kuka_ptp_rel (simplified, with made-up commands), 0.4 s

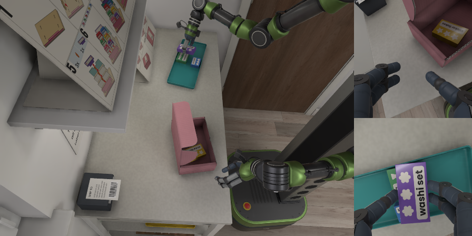R joints 47 26 66 40 -98 73, 509 -563 877, 10 -5 -99, -48 -88 0, 42, tips 0 -30 145, 12 30 146, -12 29 147. L joints 8 -17 118 38 -95 35, 451 174 915, 63 -12 -77, -54 -78 -32, 41, tips 0 29 146, 12 -28 147, -12 -29 147. Torso joints 709. Base. Camera 712 508 1823, -10 -55 -83, -99 8 7

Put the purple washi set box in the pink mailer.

R: PTP_REL {A1 -9.92, A2 -8.78, A3 15.17, A4 -2.28, A5 2.80, A6 11.22}
R: GRIP(27.0)
L: PTP_REL {A1 -0.08, A2 0.00, A3 0.00, A4 -0.03, A5 0.04, A6 0.07}
L: GRIP(40.5)
